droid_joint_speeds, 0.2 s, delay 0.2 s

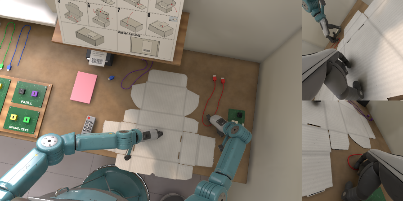R joints 36 41 -12 46 69 -67 -69, 492 -484 0, -12 -10 -99, 75 64 -15, 27, tips 16 18 106, 16 75 108, 6 43 74. L joints 55 -8 -92 64 30 -40 11, 418 -179 -1, 22 5 -97, -28 96 -2, 27, tips 16 -18 106, 16 -75 107, 6 -44 74. Torso joints 313. Base. Camera 292 -204 1286, 22 3 -98, 14 -99 0

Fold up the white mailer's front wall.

[0.01, 0.00, 0.00, -0.02, 0.00, 0.00, -0.01, 0.72, 0.000, 0.000, 0.000, 0.000, 0.000, 0.000, 0.000, 0.000, 0.000, 0.00, 0.00, 0.00, 0.00, 0.00, 0.00, 0.00, 0.66, 0.000, 0.000, 0.000, 0.000, 0.000, 0.000, 0.000, 0.000, 0.000, 0.000, 0.000, 0.000, 0.00]
